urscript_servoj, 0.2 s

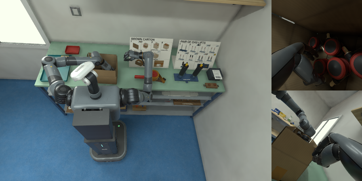R joints 18 30 17 109 104 -90 -47, 524 -194 1026, 13 63 -76, 14 75 65, 0, tips 17 41 123, 24 52 124, 6 50 124, -13 51 121. L joints 79 50 -84 111 95 -46 -59, 516 -20 873, 39 -3 -92, 53 82 20, 63, tips 16 -7 123, 27 -87 125, 6 -87 125, -16 -85 121. Torso joints 619. Base. Camera -379 -156 2044, 49 -10 -86, -5 -100 8
servoj([0.3222, 0.5192, 0.2943, 1.9060, 1.8128, -1.5782, -0.8162]) # right
rq_move(255) # right
set_thumb([0.017, 0.041, 0.123]) # right
set_index([0.024, 0.052, 0.124]) # right
set_middle([0.006, 0.050, 0.124]) # right
set_ring([-0.013, 0.051, 0.121]) # right
servoj([1.3742, 0.8786, -1.4680, 1.9357, 1.6541, -0.8091, -1.0381]) # left
rq_move(87) # left
set_thumb([0.016, -0.007, 0.123]) # left
set_index([0.027, -0.087, 0.125]) # left
set_middle([0.006, -0.087, 0.125]) # left
set_ring([-0.016, -0.085, 0.121]) # left
set_torso([0.619])
set_base([0.000, 0.000, 0.0000])

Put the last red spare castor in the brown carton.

servoj([0.3192, 0.5184, 0.2939, 1.9061, 1.8125, -1.5777, -0.8196]) # right
set_thumb([0.017, 0.043, 0.123]) # right
set_index([0.024, 0.049, 0.124]) # right
set_middle([0.006, 0.049, 0.124]) # right
servoj([1.4240, 0.9089, -1.4381, 1.9606, 1.7124, -0.8462, -1.0328]) # left
rq_move(93) # left
set_thumb([0.016, -0.008, 0.123]) # left
set_index([0.027, -0.085, 0.125]) # left
set_middle([0.006, -0.085, 0.125]) # left
set_torso([0.621])
set_base([0.000, 0.000, 0.0003])
